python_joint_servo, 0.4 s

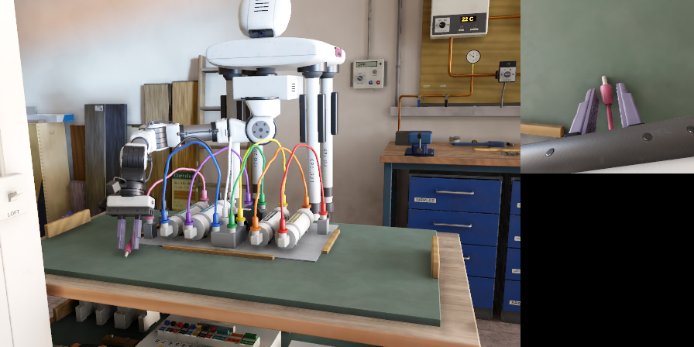R joints 71 88 -93 99 -99 65 15, 809 -165 40, 38 10 -92, 26 -96 0, 26. Torso joints 669. Base. Camera 1785 527 429, -93 -32 -18, -32 95 -2
arm.servo_j([1.237, 1.527, -1.622, 1.733, -1.725, 1.132, 0.255])
arm.gripper.move(0.026)
torso.move(0.669)
base.move(0.000, 0.000, 0.000)

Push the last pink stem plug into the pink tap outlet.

arm.gripper.move(0.000)
